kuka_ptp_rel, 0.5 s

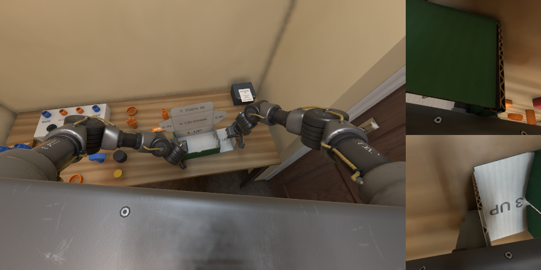R joints 55 12 -98 54 -45 -18 109, 545 -127 15, 15 12 -98, -28 96 8, 0. L joints 46 22 -107 85 -21 -69 138, 477 168 27, 56 16 -81, -28 96 0, 9. Torso joints 917. Base. Head 4 62. Camera 112 3 833, 47 3 -88, 7 -100 0

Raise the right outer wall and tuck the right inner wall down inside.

R: PTP_REL {A1 -1.17, A2 5.92, A3 6.68, A4 1.26, A5 2.07, A6 18.79, A7 -5.81}
R: GRIP(20.0)
L: PTP_REL {A1 0.04, A2 0.05, A3 -0.10, A4 0.02, A5 0.08, A6 0.08, A7 0.03}
L: GRIP(0.0)
